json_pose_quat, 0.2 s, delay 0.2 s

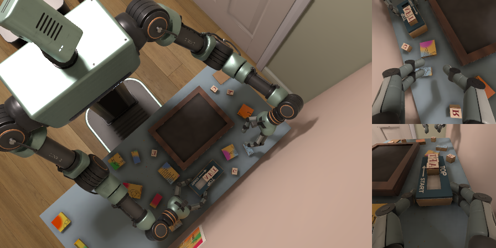R 532 47 25, -8 88 -47, 100 10 1, 59, tips 0 -39 145, 12 37 147, -12 39 146. L 506 328 80, -6 -59 -80, -90 38 -21, 36, tips 0 27 146, 12 -26 146, -12 -26 147. Base. Camera 478 39 1361, -13 11 -99, 64 77 0
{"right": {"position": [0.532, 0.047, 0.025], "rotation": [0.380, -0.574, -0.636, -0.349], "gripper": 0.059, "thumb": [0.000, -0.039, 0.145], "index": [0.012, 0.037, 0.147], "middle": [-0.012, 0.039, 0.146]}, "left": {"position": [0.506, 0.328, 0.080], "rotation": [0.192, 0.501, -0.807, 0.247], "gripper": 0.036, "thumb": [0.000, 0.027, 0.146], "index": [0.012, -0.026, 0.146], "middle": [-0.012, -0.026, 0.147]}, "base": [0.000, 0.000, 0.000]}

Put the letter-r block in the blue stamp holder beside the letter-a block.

{"right": {"position": [0.532, 0.047, 0.024], "rotation": [0.382, -0.576, -0.635, -0.345], "gripper": 0.045, "thumb": [0.000, -0.014, 0.140], "index": [0.012, 0.018, 0.144], "middle": [-0.012, 0.016, 0.142]}, "left": {"position": [0.500, 0.415, 0.065], "rotation": [0.183, 0.465, -0.841, 0.209], "middle": [-0.012, -0.027, 0.147]}}
